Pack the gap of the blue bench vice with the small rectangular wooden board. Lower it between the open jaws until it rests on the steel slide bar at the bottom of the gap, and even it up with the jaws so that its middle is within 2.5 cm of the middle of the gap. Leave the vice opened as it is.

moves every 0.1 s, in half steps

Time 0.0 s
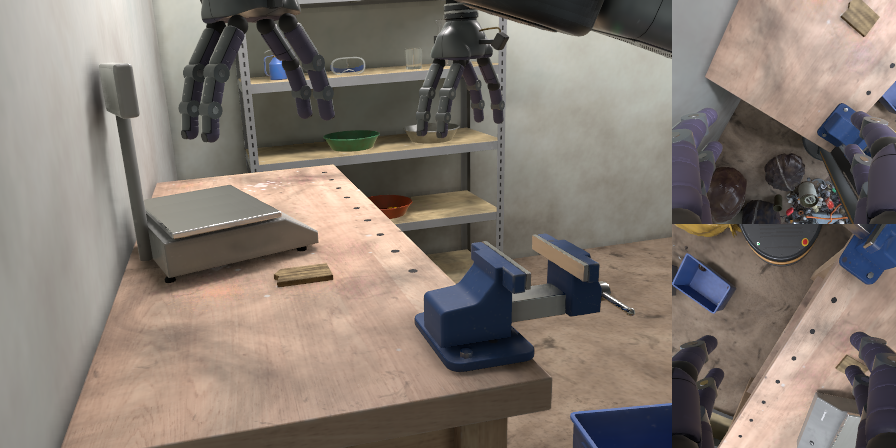C516 R554539539500600500427500431151t522413676i522587676m478587676r478413676e659490561 L475520443500600500573500569151t522588676i522412676m478412676r478588676e533485359

Lt500499500i500501500m500501500r500499500
L501502503t500491500i500509500m500509500r500491500
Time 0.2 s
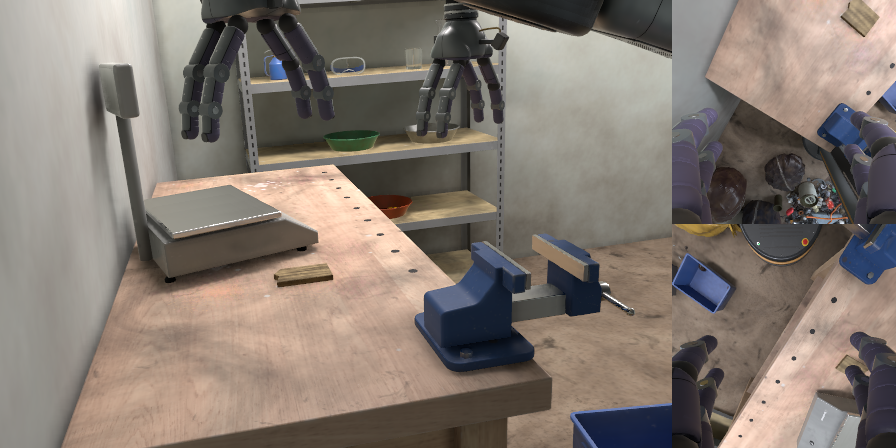C516 R554539539500600500427500431151t522413676i522587676m478587676r478413676e659490561 L475520443500600500573500569151t522587676i522413676m478413676r478587676e533485359

L501506510500502500500t500488500i500512500m500512500r500488500
L500514524500506500500t500489500i500511500m500511500r500489500e490504515
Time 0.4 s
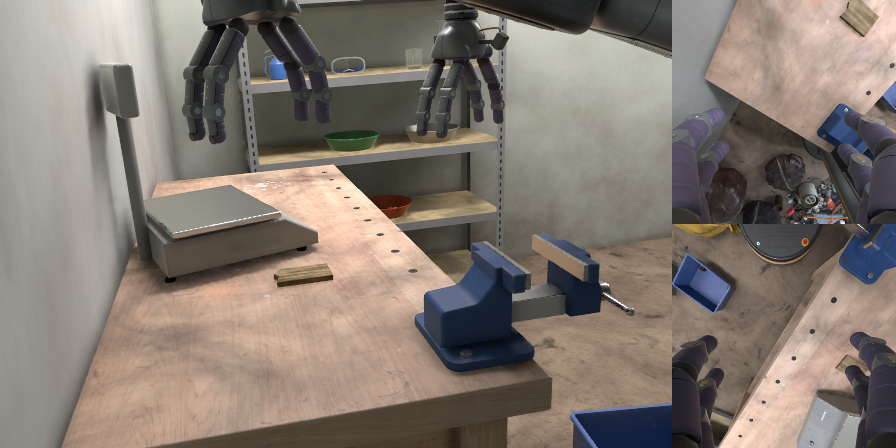C516 R554539538500600500427500431151t522413676i522587676m478587676r478413676e659490560 L475521444500600500573500568136t522577676i522423676m478423676r478577676e532484360

L500522543500510500500t500492500i500510500m500510500r500490500
L500534560500512500500t500495500i500504500m500504500r500496500
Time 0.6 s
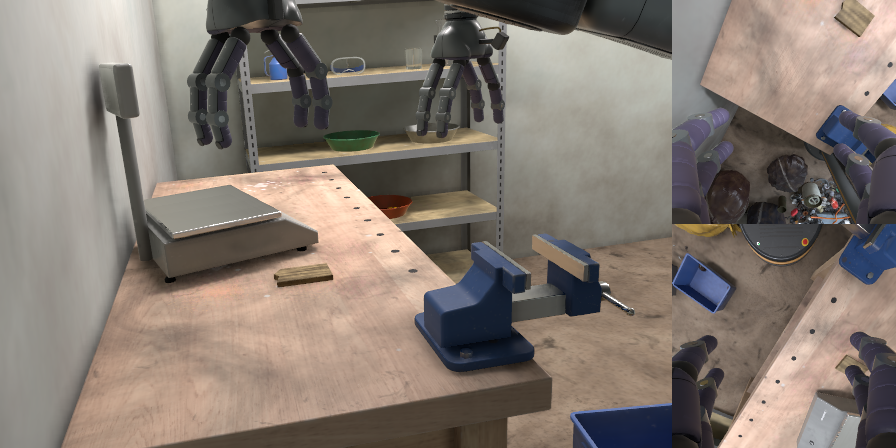C516 R554539538500600500427500431151t522413676i522587676m478587676r478413676e659489561 L475524450500600500576500565126t522573676i522428676m478428676r478572676e531484363

L502542576500512500500t500495500i500504500m500504500r500496500
R502500501 L503550586500512500500t500502501i500506501m500506501r500494501
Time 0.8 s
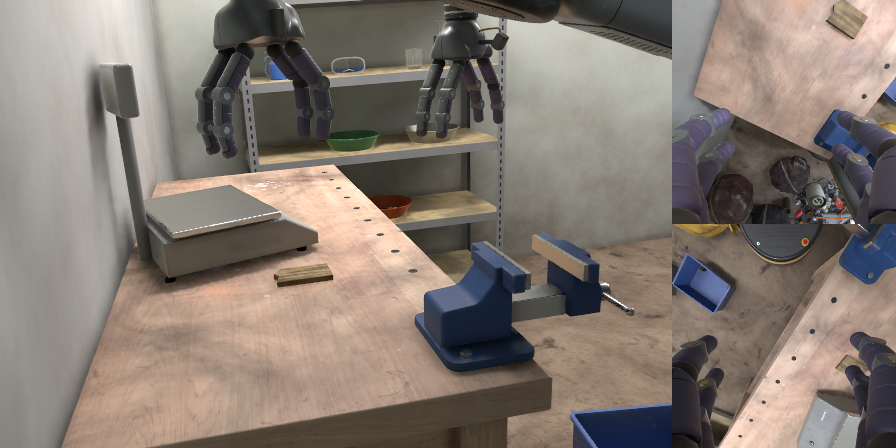C516 R554539539500600500427500431151t522413676i522587676m478587676r478413676e659489560 L475529459501600499579500561121t522570676i522429676m478429676r478571676e529482368

L501552588502512501500t500493502i500521501m500521501r500479501e479498560
L501552588502512501500t500499500i500501500m500501500r500499500
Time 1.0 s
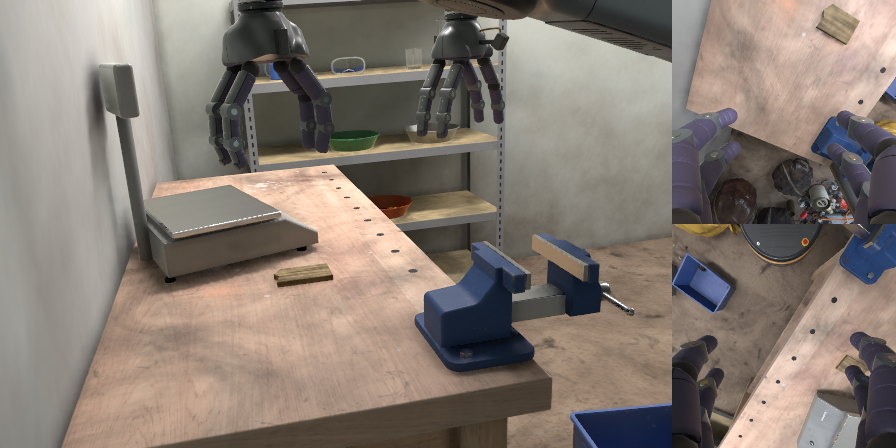C516 R554540539500600500427500431151t522413676i522587676m478587676r478413676e659490561 L475535468501600499582500557109t522568678i522440677m478440677r478560677e527482375

L501554588502514501500t500490500i500512500m500512500r500488500
L501556588502514501500t500502499i500490499m500490499r500510499
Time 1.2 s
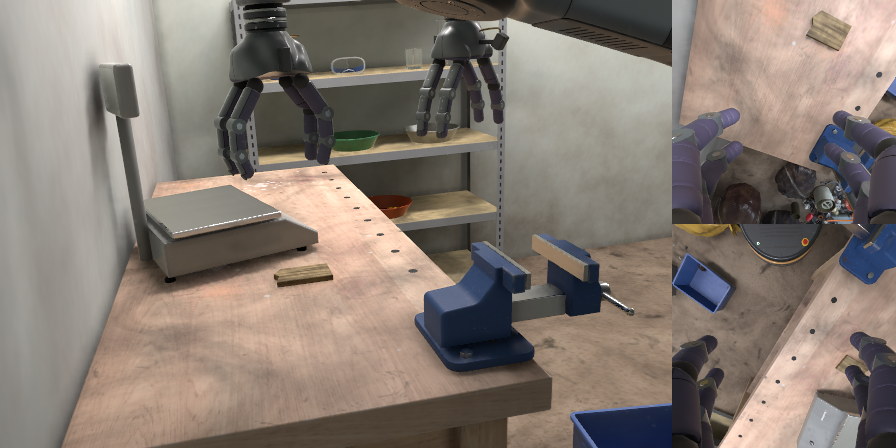C516 R554539538500600500427500431151t522413676i522587676m478587676r478413676e659490561 L475541478501600499585500553105t522565677i522441677m478441677r478559677e525481383

L500558587502512501500t500502499
L500558587503512502500
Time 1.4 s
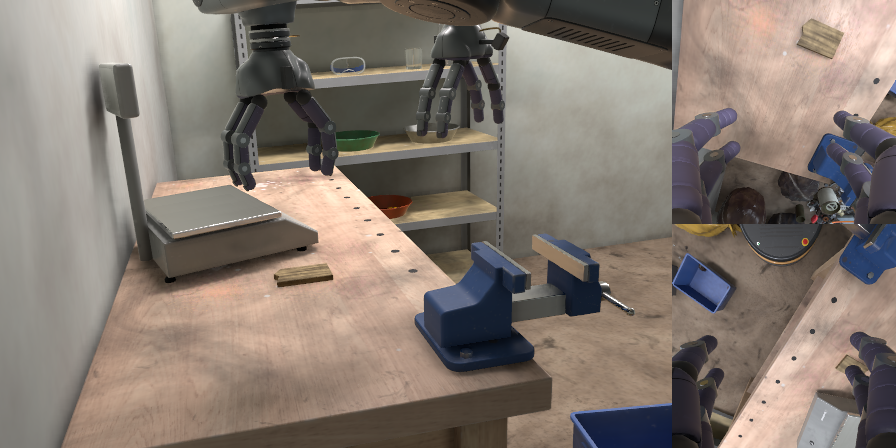C516 R554539539500600500427500431151t522413676i522587676m478587676r478413676e659490561 L475547487501600499587500549115t522568677i522434677m478434677r478566677e523482391

L501558585503514502500
L500560582502514501500
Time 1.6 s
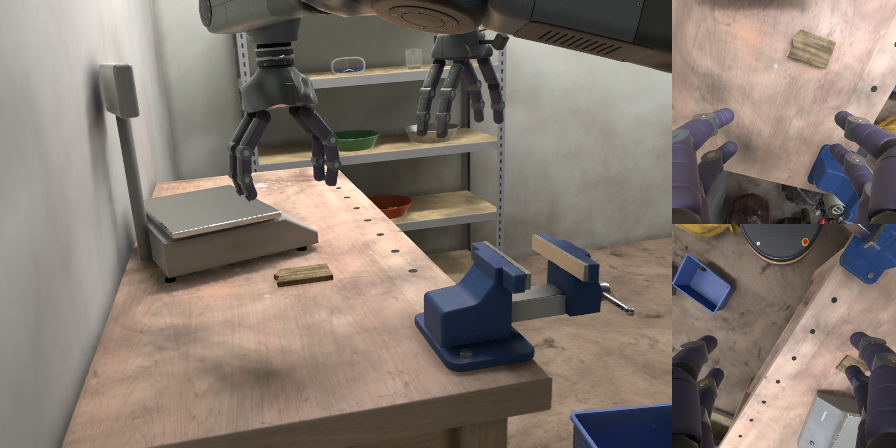C516 R554539539500600500427500431151t522413676i522587676m478587676r478413676e659490561 L476554496501600499590500544117t522568676i522432676m478432676r478568676e522483400

L500564582502512501500
L501566580502512501500
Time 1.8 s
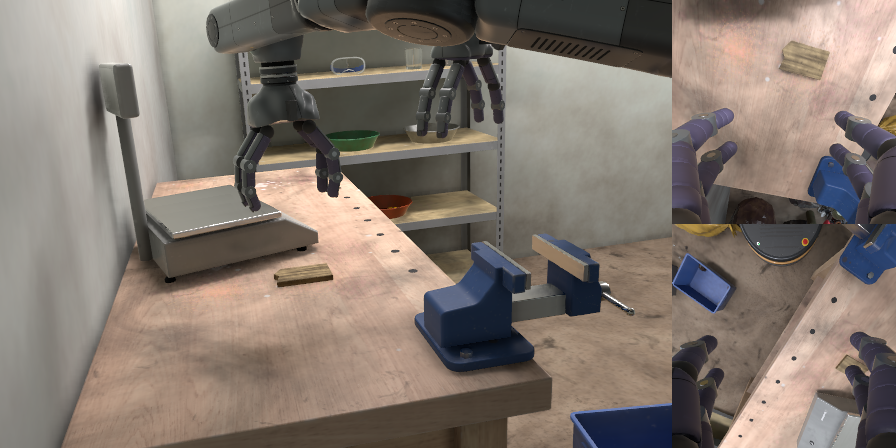C516 R554539539500600500427500431151t522413676i522587676m478587676r478413676e659490561 L476559503501600499591500541117t522568676i522432676m478432676r478568676e522486409

L501568578502514501500
L499570574502514501500e511530577
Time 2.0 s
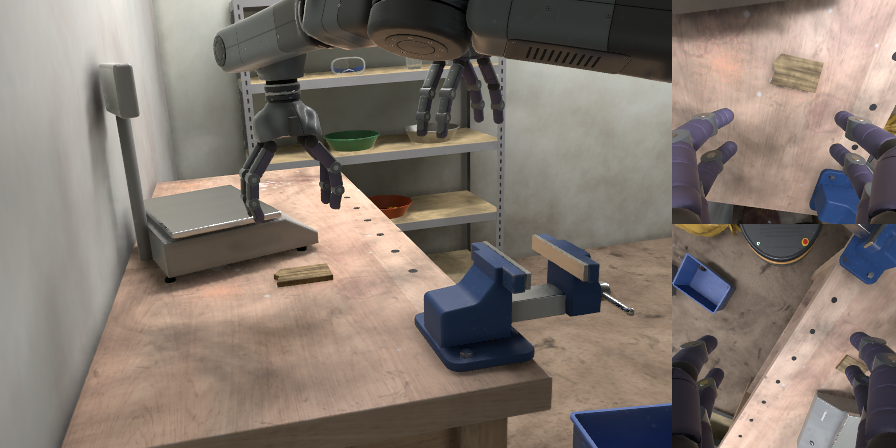C516 R554539539500600500427500431151t522413676i522587676m478587676r478413676e659490561 L476567512501600499593500537117t522568676i522432676m478432676r478568676e523490418

L499574569503512502500
L501578563503512502500
